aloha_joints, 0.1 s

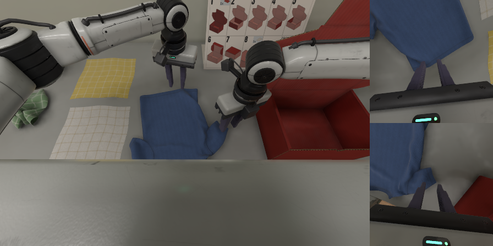R joints 89 42 -102 121 82 -79 58, 366 -149 61, 0 0 -100, 37 -93 0, 35. L joints 80 11 -85 72 76 -88 48, 540 32 76, 8 0 -100, 22 98 2, 34. Torso joints 346. Base. Head 0 62. Camera 134 0 515, 47 0 -88, 0 -100 0
[1.395, 0.193, -1.482, 1.250, 1.320, -1.532, 0.831, 0.27, 1.546, 0.731, -1.788, 2.105, 1.434, -1.383, 1.005, 0.27, 0.346, 0.000, 0.000, 0.000, 0.002, 1.082]

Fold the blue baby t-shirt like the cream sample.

[1.370, 0.073, -1.481, 1.104, 1.278, -1.493, 0.923, 0.23, 1.520, 0.711, -1.788, 2.067, 1.415, -1.373, 1.106, 0.27, 0.346, 0.000, 0.000, 0.000, 0.001, 1.081]
